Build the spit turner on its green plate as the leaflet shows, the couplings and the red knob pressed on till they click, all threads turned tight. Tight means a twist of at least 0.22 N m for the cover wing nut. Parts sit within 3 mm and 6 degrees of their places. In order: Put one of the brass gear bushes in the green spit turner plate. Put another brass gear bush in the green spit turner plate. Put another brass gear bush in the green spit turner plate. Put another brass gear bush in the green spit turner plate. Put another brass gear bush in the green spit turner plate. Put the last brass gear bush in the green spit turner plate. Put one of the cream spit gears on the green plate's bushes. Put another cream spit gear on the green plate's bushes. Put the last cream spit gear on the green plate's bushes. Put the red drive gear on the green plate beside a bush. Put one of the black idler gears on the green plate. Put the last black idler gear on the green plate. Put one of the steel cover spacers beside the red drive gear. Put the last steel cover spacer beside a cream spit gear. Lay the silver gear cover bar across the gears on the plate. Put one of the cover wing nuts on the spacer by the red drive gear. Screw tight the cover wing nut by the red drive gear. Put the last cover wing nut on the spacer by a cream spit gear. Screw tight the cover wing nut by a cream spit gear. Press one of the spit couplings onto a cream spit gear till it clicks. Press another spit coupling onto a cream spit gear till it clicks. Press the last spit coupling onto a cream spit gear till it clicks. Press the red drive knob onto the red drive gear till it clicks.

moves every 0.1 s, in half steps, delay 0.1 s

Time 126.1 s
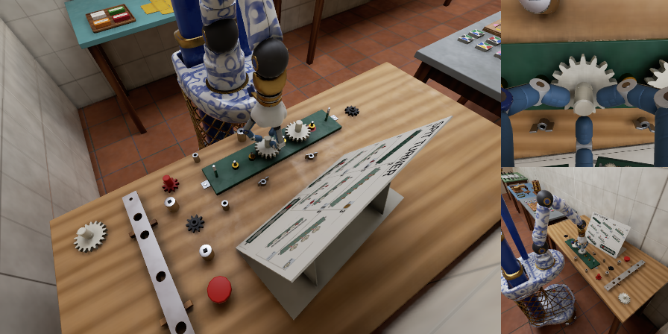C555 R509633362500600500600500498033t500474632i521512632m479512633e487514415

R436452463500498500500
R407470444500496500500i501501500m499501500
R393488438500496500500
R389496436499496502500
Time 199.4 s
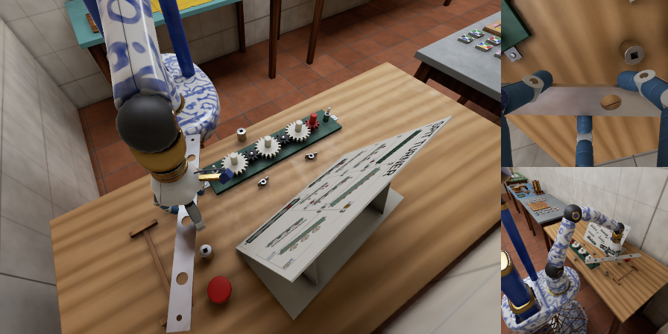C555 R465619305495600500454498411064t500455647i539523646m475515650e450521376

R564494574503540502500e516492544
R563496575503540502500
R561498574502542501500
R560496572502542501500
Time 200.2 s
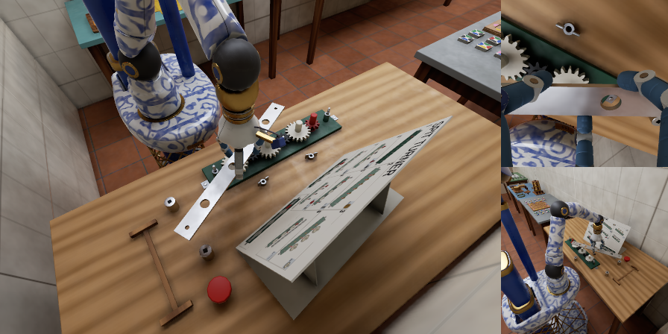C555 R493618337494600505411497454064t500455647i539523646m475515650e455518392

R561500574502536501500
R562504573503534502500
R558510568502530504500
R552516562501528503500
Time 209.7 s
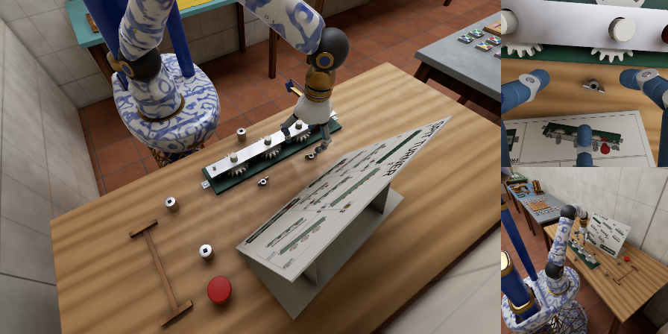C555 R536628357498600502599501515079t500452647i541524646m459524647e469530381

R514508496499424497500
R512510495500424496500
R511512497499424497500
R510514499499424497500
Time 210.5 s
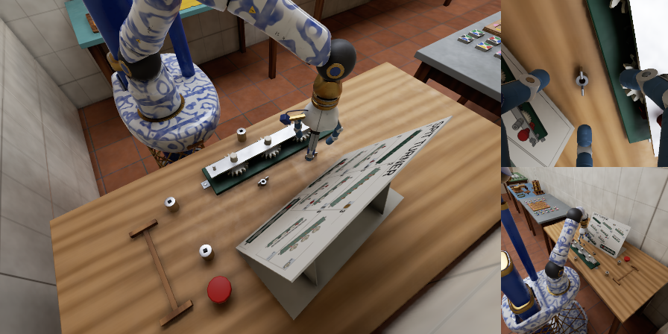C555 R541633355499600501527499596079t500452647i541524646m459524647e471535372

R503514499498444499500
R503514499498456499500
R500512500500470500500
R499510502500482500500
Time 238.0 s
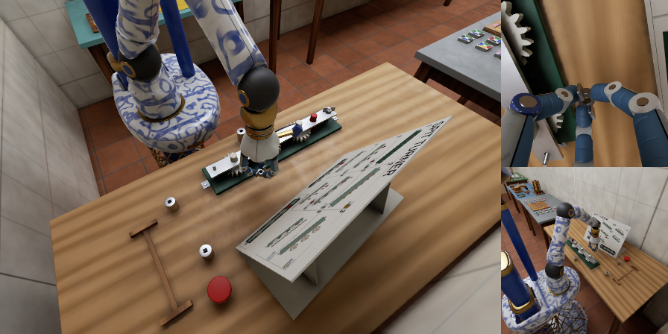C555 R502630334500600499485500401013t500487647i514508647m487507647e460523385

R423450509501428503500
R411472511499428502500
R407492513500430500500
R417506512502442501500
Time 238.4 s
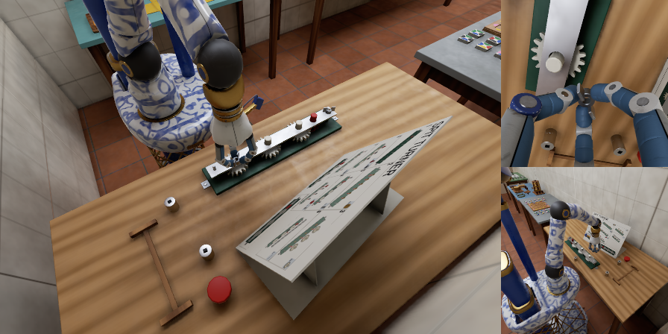C555 R486620337501600499537499407013t500488647i514508647m487507647e444515390

R428514509501454503500
R450520506501468503500
R474522506501482503500
R490516501501492503500
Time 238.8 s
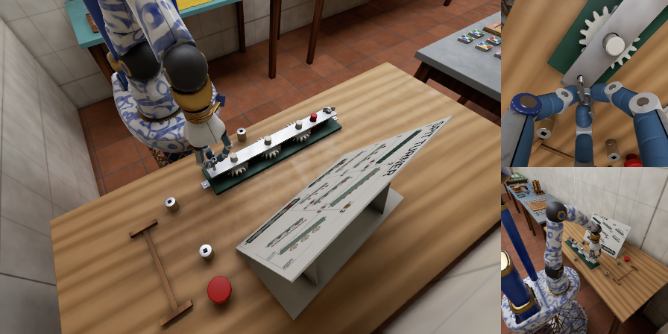C555 R473624339500600500564500423013t500488647i514508647m487507647e436512392

R497508501
R500502500500500500500
hold
hold
R499500502
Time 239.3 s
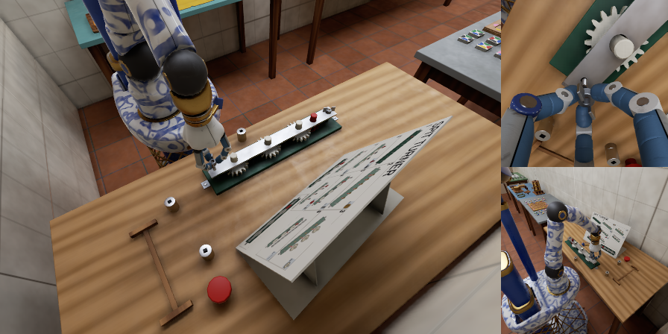C555 R472626339500600500565500424013t500488647i514508647m487507647e436513392

R498504503
R499506502
R500508500
R500510500
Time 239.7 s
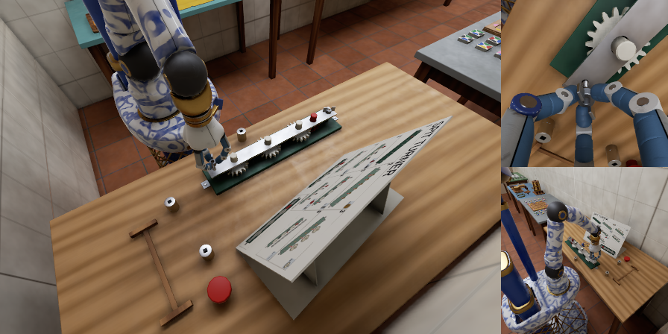C555 R472627339500600500565500424013t500488647i514508647m487507647e436513392

R500510500
R500508500
R500508500
R500510500
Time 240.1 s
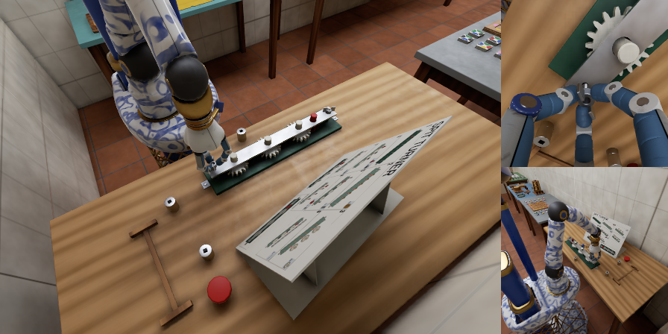C555 R472629339500600500565500424013t500488647i514508647m487507647e437513391

R500510500
R500510500
R500510500
R500510500
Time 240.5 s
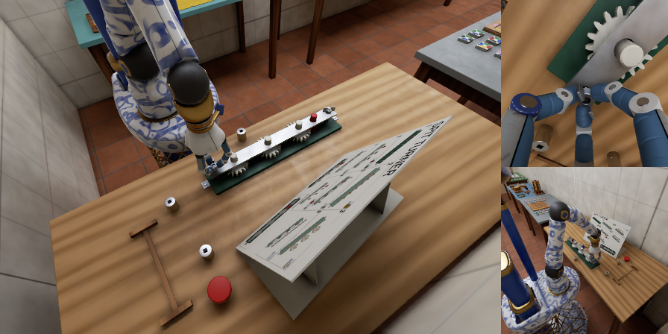C555 R472631339500600500565500424013t500488647i514508647m487507647e439514390

R500510500
R500504500500512500500i491496496m510496496
R500498500500500500500
hold
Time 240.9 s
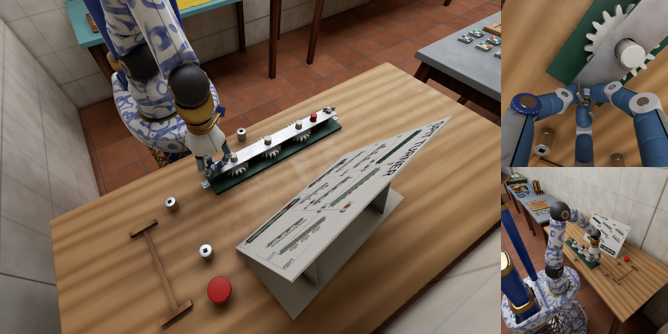C555 R472632339500600500562500422013t500487647i514508646m487507647e439514389

hold
hold
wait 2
R500500500500516500500
R500500500500532500500
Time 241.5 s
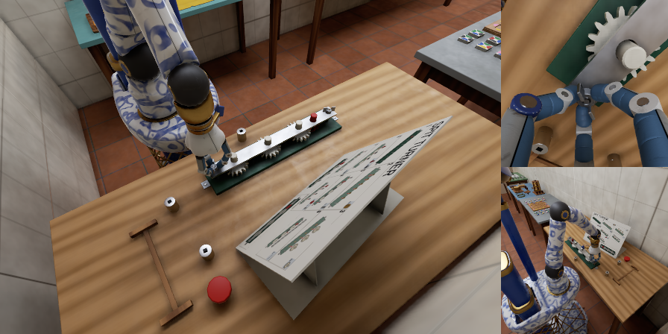C555 R472632339500600500564500423013t500488647i514508646m487507647e439514389

R500500500500536500500
R500500500500534500500
R500500500500522500500
hold
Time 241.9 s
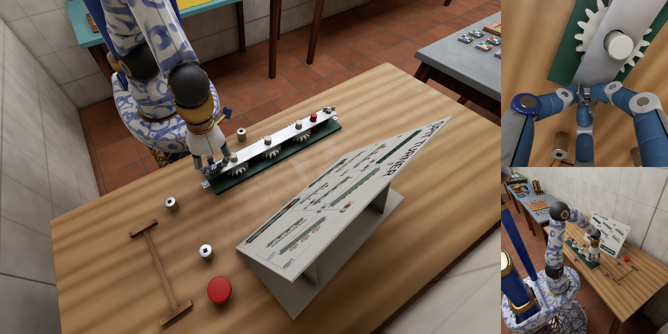C555 R472632340500600500543500410013t500488647i514508647m487507647e440514389

hold
R502500497t500505498i492498497m507496496
Rt500502499i497499499m502499499
R504498498t500500499i501500500m500501500
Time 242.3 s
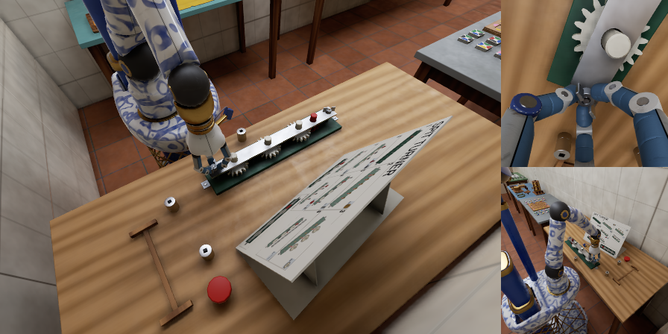C555 R472632339500600500542500409013t500487647i514508647m487507647e440514389

Rt500499500i501501500m499501500
Rt500499500i502501500m499502500
R501500498t500499500i502502500m498502500
Rt500494499i505503500m495504500
Rt500487499i509506500m490507500
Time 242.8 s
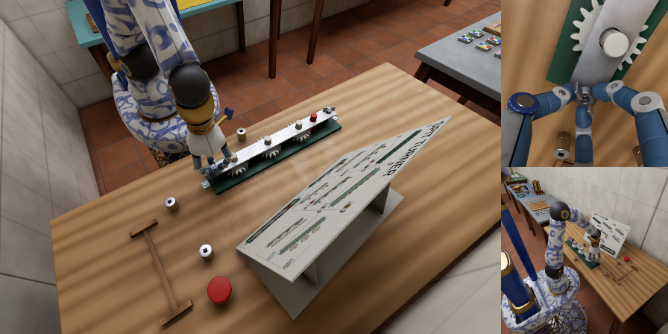C555 R472632339500600500542500409018t500484647i516509647m485508647e440514389

R502492501t500481498i512508500m487509499
R500486500t500488500i509505500m491506500
R505490496t500495500i504503500m495503500
R513496489t500501501
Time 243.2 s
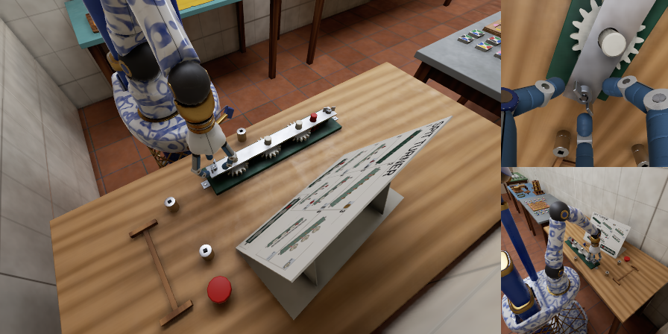C555 R472630339500600500542500409047t500467646i527515647m474515647e439514390

R521498484
R525500484
R526500483
R524500482t500503499
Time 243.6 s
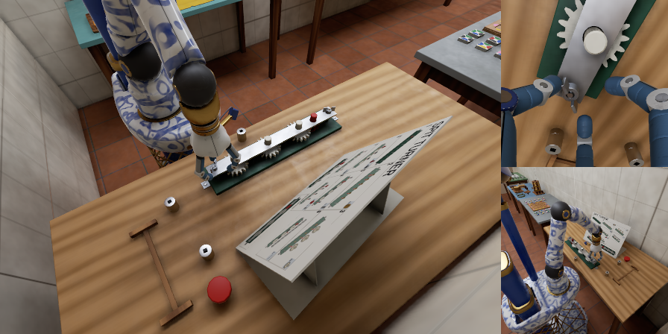C555 R476630336499600500542500409050t500465647i527516647m472516647e442515388

R517500478t500504499
R512500475t500505499
R503500471
R492500470t500506499
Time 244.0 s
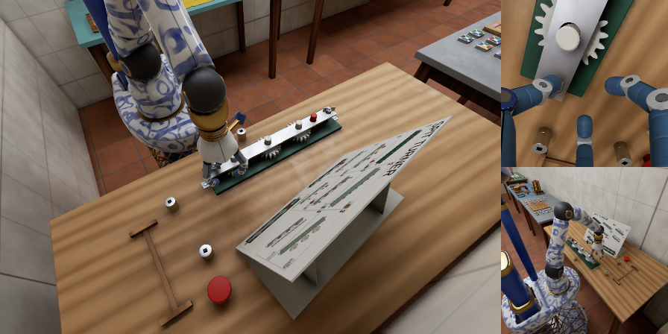C555 R480630332499600500542501409050t500465647i527516647m472516647e445517385

R482500476t500506498
R475500483
R470500492
R471500502
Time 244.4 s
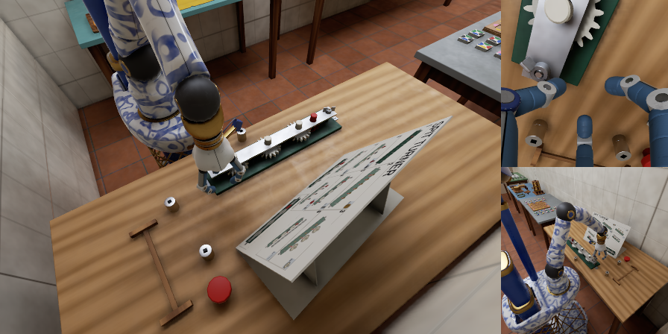C555 R477630327500600500542500409046t500471646i527516647m472516647e445517383

R474500513t500498501
R479500520t500496501
R487500527t500495502
R495500529t500494502
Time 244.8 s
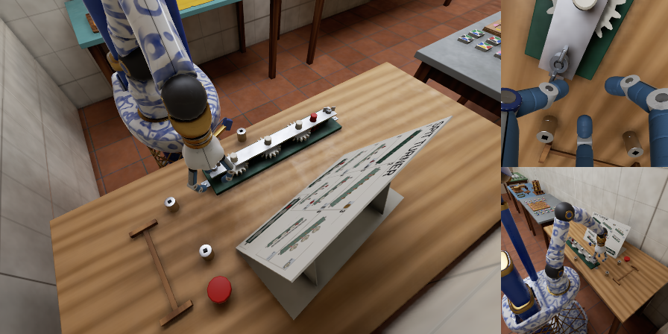C555 R472630329500600500542500409045t500473645i527516647m472516647e442516384

R506500529t500493502
R516502525
R524500518t500494501
R529500510t500495501
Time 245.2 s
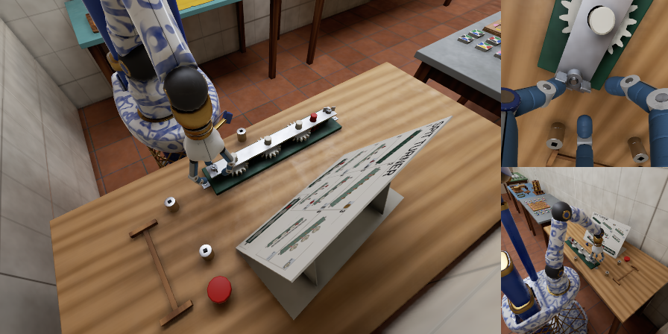C555 R472630334500600500542500409047t500469646i527516647m472516647e441515387

R531500499
R529500489
R523500481t500502500
R515500474t500504499
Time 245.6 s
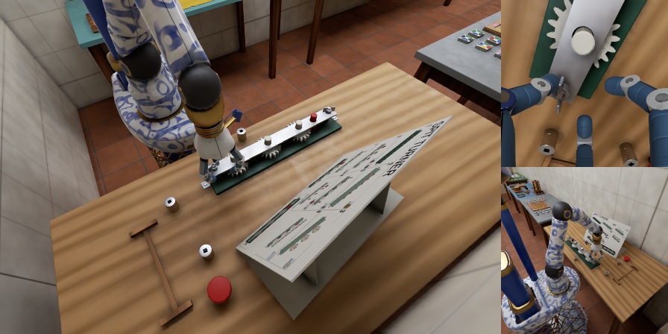C555 R478630335499600500542500409052t500463648i527516647m472516647e444516386

R504500472t500506499
R496500470t500507498
R485500473t500508498
R475500479t500507498
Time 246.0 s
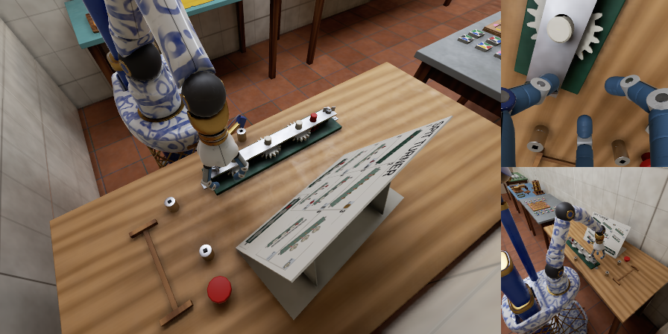C555 R480630329499600500542500409051t500464647i527516647m472516647e446517383

R471500490t500505499
R469500498
R472500509
R477500517t500498501
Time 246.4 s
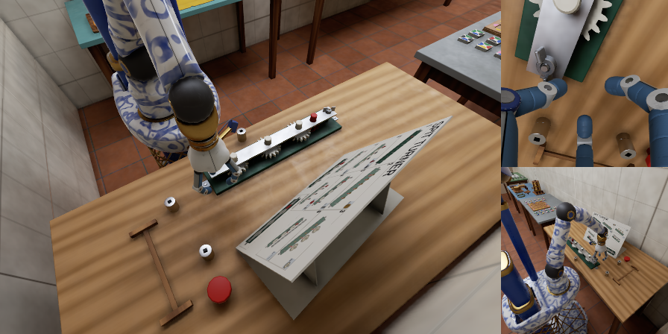C555 R474630327500600500542500409045t500472645i527516647m472516647e444517383

R485500526t500496501
R493500528
R505500528t500494502
R511500525t500493502
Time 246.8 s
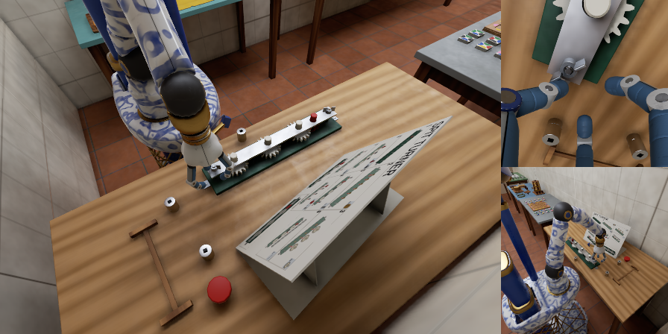C555 R471630331500600500542500409045t500473645i527516647m472516647e441515386

R509500517t500493502
Rt500494501
hold
hold
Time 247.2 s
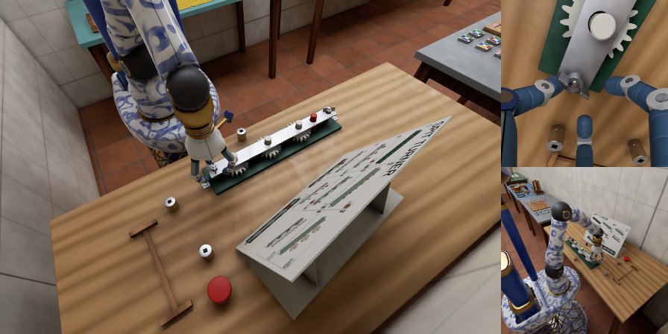C555 R472630335500600500542500409049t500467647i527516647m472516647e440515387

R513500505
R526500508t500499500
R530500501
R527500493t500501500
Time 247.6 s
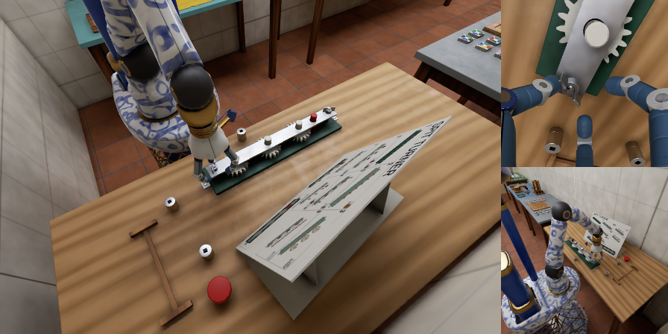C555 R475630336499600500542500409050t500465647i527516647m472516647e441515387

R523500483t500503500
R518500476
R509502473t500505499
R499500469t500506499
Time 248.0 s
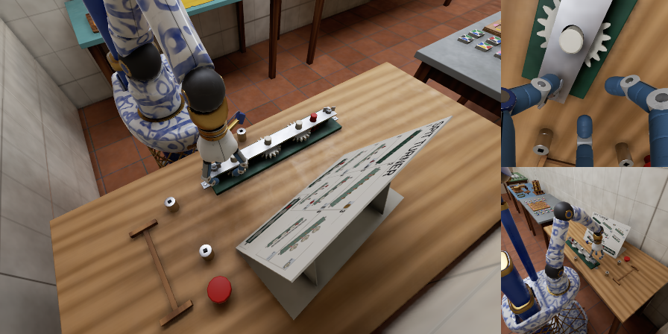C555 R479630333499600500542500409051t500463648i527516647m472516647e445516385

R488500472t500507499
R479500476t500507498
R473500487t500506498
R470500496
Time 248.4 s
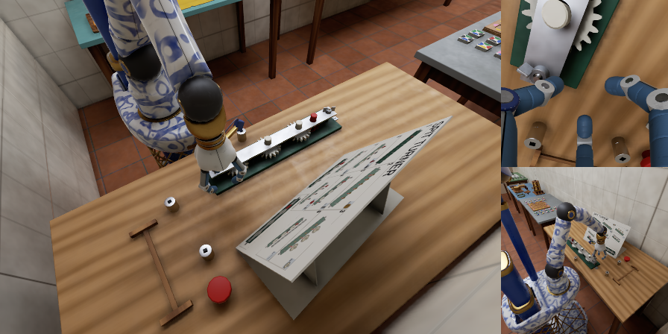C555 R478630327500600500542500409048t500469647i527516647m472516647e446517382

R471500506t500501500
R475500516t500498501
R482500524t500496501
R489500526t500495502
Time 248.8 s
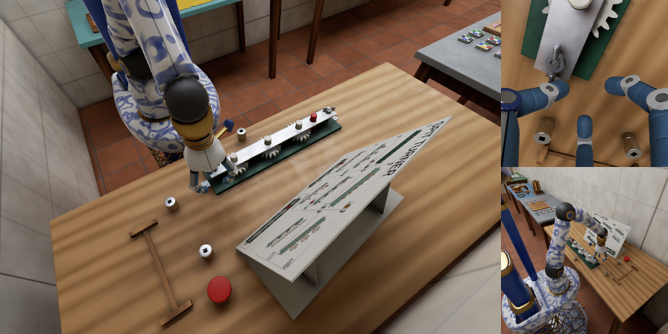C555 R472630328500600500542500409044t500474645i527516647m472516647e443516383

R500500528t500494502
R509500528t500493502
R518500524t500493502
R525500517t500493501
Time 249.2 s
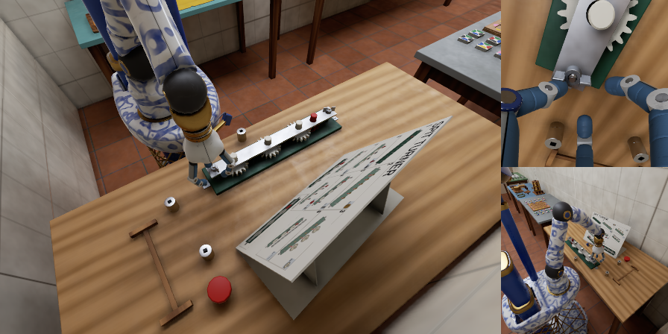C555 R472630334500600500542500409046t500471646i527516647m472516647e440515387

R531500506
R533500496
R527500485
R519500479t500503500
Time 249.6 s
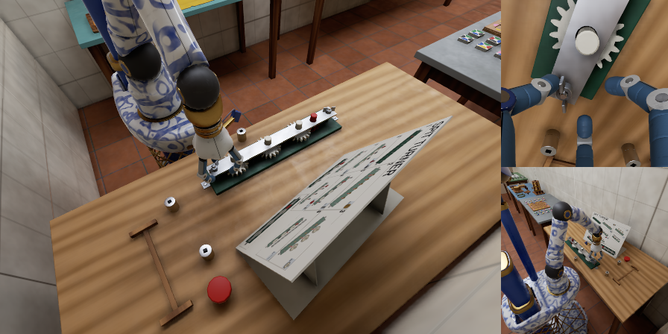C555 R477630335499600500542500409051t500463647i527516647m472516647e443515386

R511500474t500504499
R501500470t500506499
R491500472t500507499
R483500474t500508499
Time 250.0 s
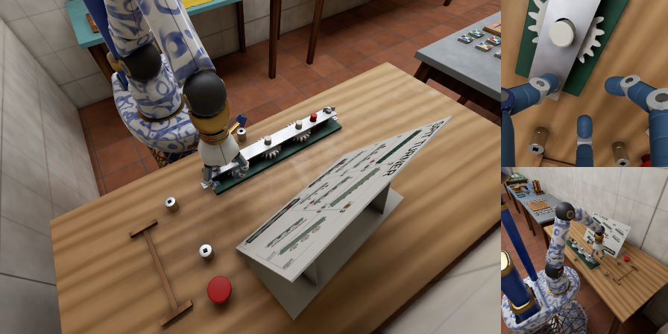C555 R480630330499600500542501409052t500462648i527516647m472516647e446517383

R473500482t500506499
R470500492t500504499
R470500504
R472500512
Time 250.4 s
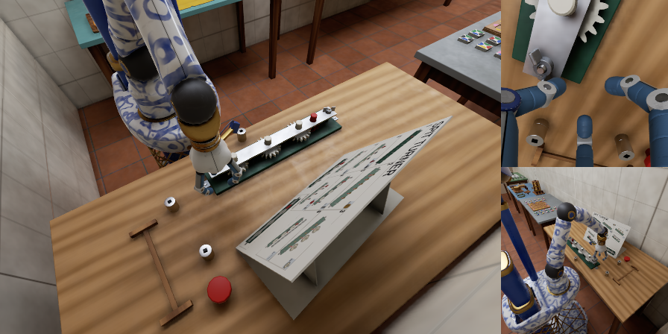C555 R475631327500600500542500409046t500471646i527516647m472516647e444517382

R478500522t500498500
R488500525t500496501
R497500529t500495501
R505502531t500494501
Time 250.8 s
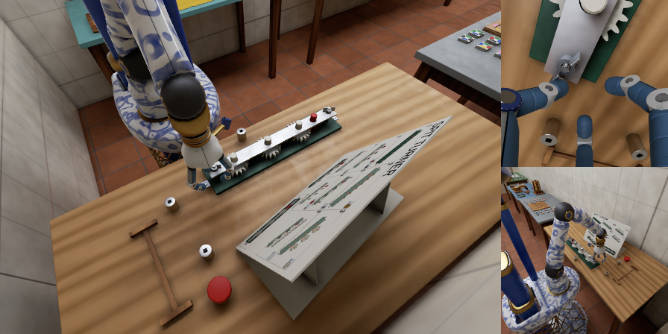C555 R471631330500600500542500409045t500473645i527516647m472516647e441515385

R507504532t500493502
R505506531
R502506524t500495501
R502506517t500498500
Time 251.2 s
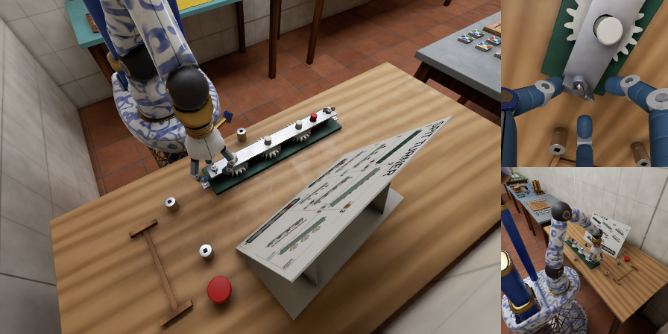C555 R472631337500600500542500409049t500467647i527516647m472516647e440514388

R500504507t500501500
Rt500503500
hold
hold
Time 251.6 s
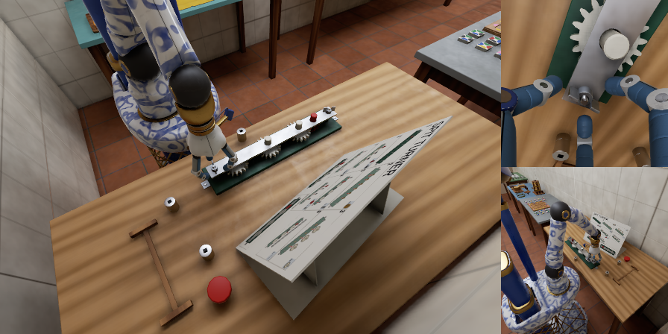C555 R472632339500600500542500409049t500467647i527516647m472516647e440514388

R500500500501460498500t500503500i498498500m502499500
R500500500501418498500t500506498i492495497m508495497
R500500500500402500500t500502500i498499500m502499500
R502500501500402500500
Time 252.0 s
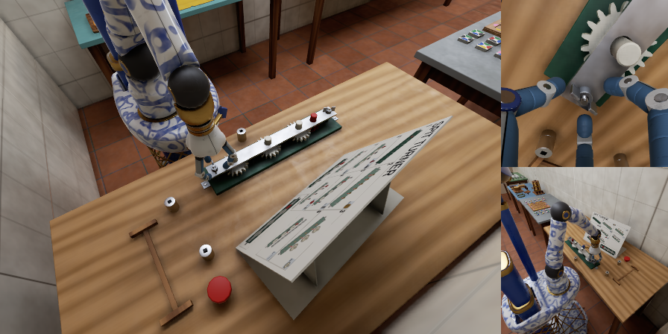C555 R472632339500600500567500425043t500471647i525515646m475515646e439514388

R500500500500402500500
R498500499500400500500
R500498500500400500500i501500500
R500498500500408500500
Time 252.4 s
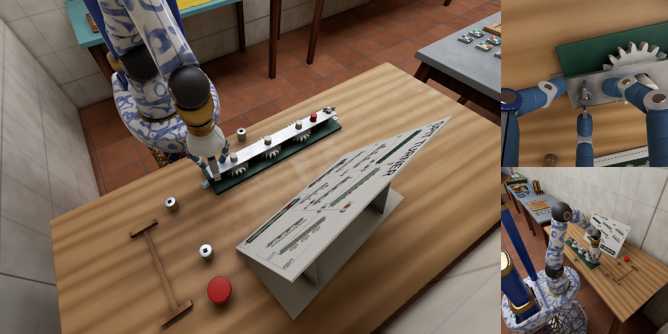C555 R472632339500600500599500489042t500471647i525515647m475515647e438514387

R500500500500444500500
R500500500500480500500
hold
hold
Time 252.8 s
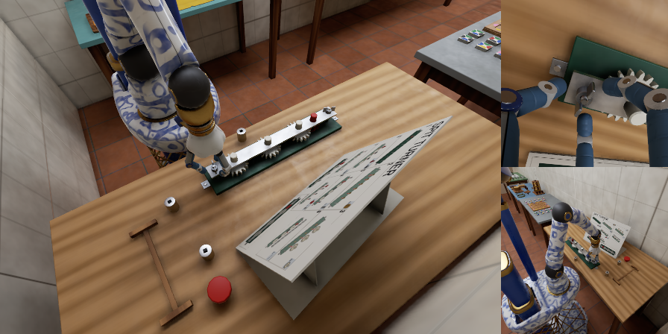C555 R472632339500600500594500534043t500471647i525515647m475515647e437514386

R500502500t500504500i497498500m503498500
Rt500506500i495497500m504497500
R500504500t500506500m505497500
Rt500506500i495497500m505497500
R498502499t500506500i495497500m505497500
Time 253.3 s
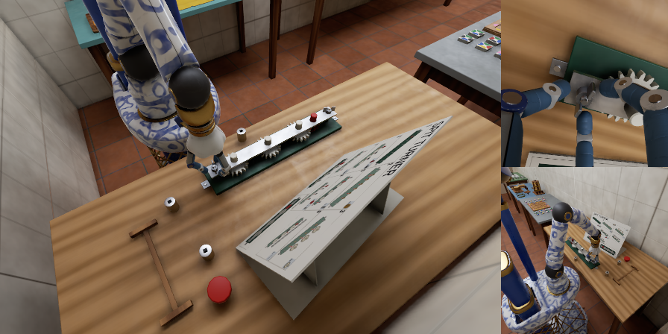C555 R472633339500600500594500533034t500476647i522512647m478513647e437514386

Rt500506500i495497500m505497500
Rt500506500i495497500m505497500
Rt500506500i495497500m501500500
Rt500506500i499500500
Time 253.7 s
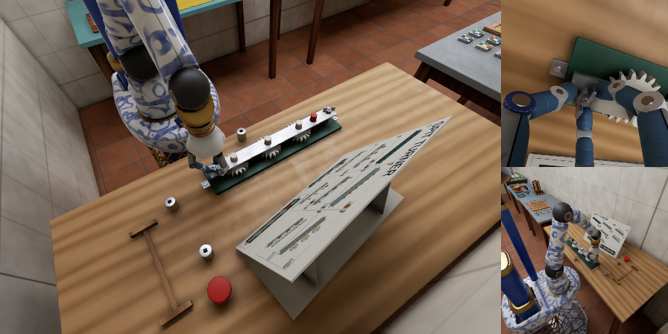C555 R472633339500600500594500533021t500483647i517510647m483510647e437514386

Rt500503498i496498498m504497498
R502502501500504500500t500507496i491493495m511493495
R502502501500524500500t500511494i485489491m517489491
R499500502500546500500t500513493i485490491m515490491
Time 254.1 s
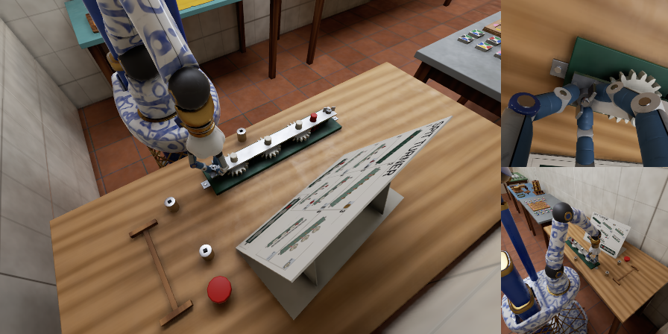C555 R472633339500600500595500532016t500485647i514509646m486509646e437514386

R499500502500556500500t500514493m512490493
R500500500500558500500t500510495i491495495m506491496
R500498500500560500500t500509496
R500498500500560500500
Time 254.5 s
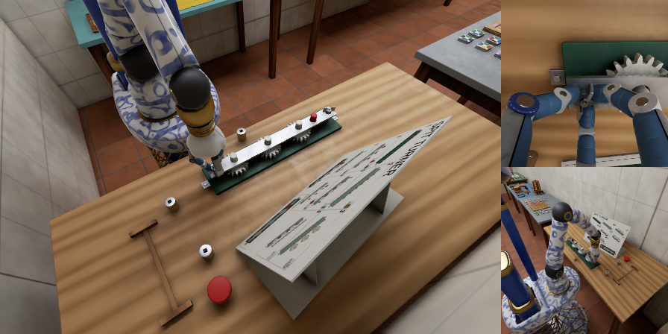C555 R472633339500600500600500494013t500486646i512507646m489509646e438514386

R500500500500558500500t500510495m506490495
R500500500500558500500
R498500499500558500500
R498500499500558500500m505489495e508500509
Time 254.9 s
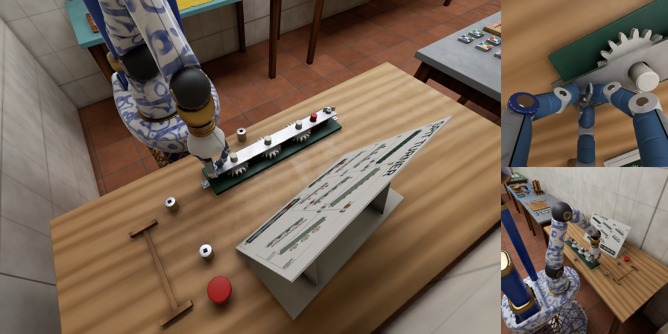C555 R472633339500600500588500452013t500486646i513507646m489509646e439514387

R500500500500560500500t500511494i489495494m506487494
R500498500500560500500t500513494i487494493m507485494
R498498499500560500500t500514493i486494492m508484492
R497498501498558499500m508483493
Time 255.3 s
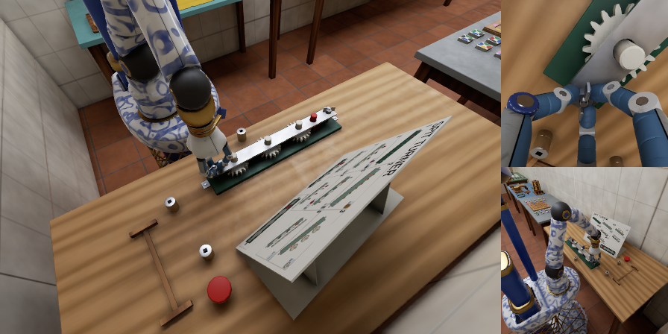C555 R472633339500600500559500419013t500486646i513506645m489510645e440515388

R497500501498558499500i486495493m507482493
R499500502500560500500i485496493m505481493
R499498502500560500500
R499500502500558500500i485497493m504480492
